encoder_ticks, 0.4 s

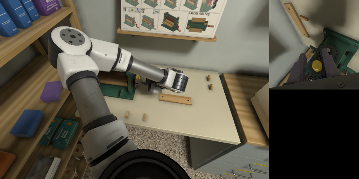R joints -46 111 110 129 128 97 -13, 730 50 119, 57 59 -58, -70 -2 -71, 32. Torso joints 677. Base. Head 10 50. Camera 246 13 604, 64 12 -76, 18 -98 0
1521,3311,3297,3512,3507,3153,1903,32,677,0,0,2048,2167,2614

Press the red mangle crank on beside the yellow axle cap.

1489,3260,3249,3399,3401,2973,2102,32,677,0,0,2048,2166,2614
